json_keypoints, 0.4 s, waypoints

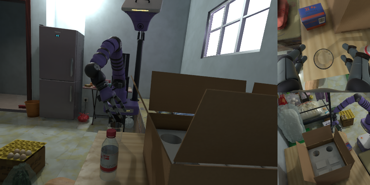R 609 38 151, 8 58 -81, 99 -14 0, 99, tips 18 -57 147, 18 58 147, -18 58 147, -18 -58 147. Camera 1328 58 386, -98 9 -16, 7 99 10
{"arm": {"points": [599.1, -31.3, 248.3, 550.0, 46.8, 151.1, 668.1, 30.2, 151.2], "thumb": [18.4, -56.9, 147.2], "index": [18.4, 58.4, 146.9], "middle": [-18.4, 58.3, 146.9], "ring": [-18.4, -58.3, 146.9]}}

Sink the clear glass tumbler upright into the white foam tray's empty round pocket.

{"arm": {"points": [598.1, -35.8, 212.6, 557.4, 41.1, 115.5, 658.7, 26.9, 115.6], "thumb": [18.4, -56.5, 146.8], "index": [18.4, 54.8, 147.1], "middle": [-18.4, 54.8, 147.1], "ring": [-18.4, -54.8, 147.1]}}
